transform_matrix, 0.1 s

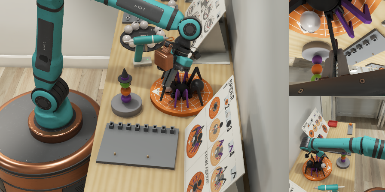R 624 -187 912, -33 -42 -85, 78 -62 0, 5. Camera 798 -1572 2042, -14 75 -65, 99 16 -3
matrix: 0.527 0.783 -0.331 0.624 0.663 -0.622 -0.417 -0.187 -0.533 0.000 -0.846 0.912; gripper: 0.005

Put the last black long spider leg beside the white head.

matrix: 0.528 0.781 -0.333 0.624 0.661 -0.625 -0.416 -0.187 -0.533 0.000 -0.846 0.909; gripper: 0.000
